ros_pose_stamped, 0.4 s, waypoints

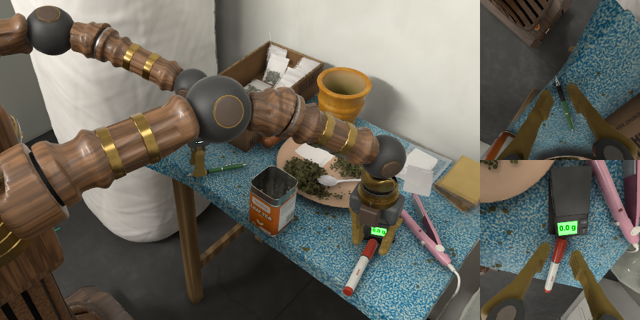R 565 -517 37, 1 -12 -99, 19 -97 12, 36. L 478 -119 33, -1 0 -100, 53 85 0, 26. Camera -7 -707 768, 53 50 -69, 69 -72 1
right_pose: {position: {x: 0.5654, y: -0.5168, z: 0.0371}, orientation: {x: 0.994, y: 0.096, z: 0.001, w: 0.059}}
right_gripper: {position: 0.0358}
left_pose: {position: {x: 0.4784, y: -0.1186, z: 0.0333}, orientation: {x: -0.276, y: -0.961, z: 0.000, w: 0.003}}
left_gripper: {position: 0.0259}

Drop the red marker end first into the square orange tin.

right_pose: {position: {x: 0.5659, y: -0.5190, z: 0.0142}, orientation: {x: 0.994, y: 0.092, z: 0.006, w: 0.059}}
right_gripper: {position: 0.0238}
left_pose: {position: {x: 0.4783, y: -0.1186, z: 0.0102}, orientation: {x: -0.276, y: -0.961, z: 0.000, w: 0.002}}
